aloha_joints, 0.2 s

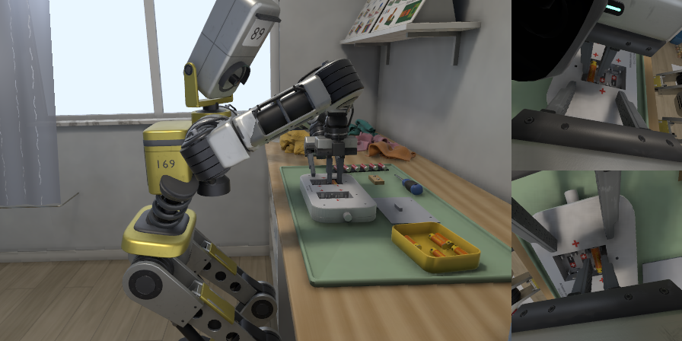R joints 118 2 -109 91 119 -74 -9, 379 58 58, 0 0 -100, 100 -1 0, 17. L joints 69 66 -66 122 117 -59 -44, 367 112 63, 0 -76 -65, -100 0 0, 70. Torso joints 231. Base. Camera 136 -999 383, 1 96 -27, 100 -2 -2
[1.198, 1.152, -1.159, 2.121, 2.035, -1.032, -0.761, 0.63, 2.058, 0.035, -1.901, 1.594, 2.077, -1.286, -0.159, 0.15, 0.231, 0.000, 0.000, 0.000]

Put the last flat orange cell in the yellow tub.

[1.193, 1.148, -1.172, 2.123, 2.010, -1.032, -0.758, 0.63, 2.041, 0.031, -1.913, 1.597, 2.060, -1.270, -0.154, 0.15, 0.230, 0.000, 0.000, 0.000]
